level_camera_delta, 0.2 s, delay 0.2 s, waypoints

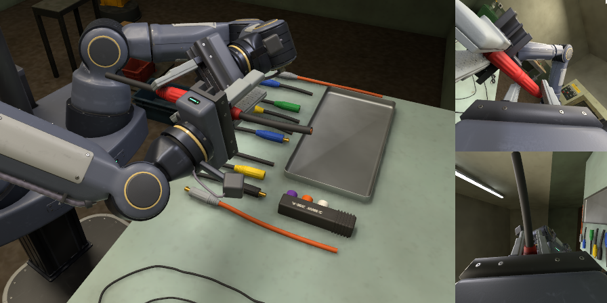R 41 308 486, 67 -20 72, 16 98 13, 21. L -81 327 483, -72 3 -69, -51 -70 50, 42. Camera 640, 0 66 75, 100 -1 0

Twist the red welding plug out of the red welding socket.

R501503500501500500479 L500499501498499497508
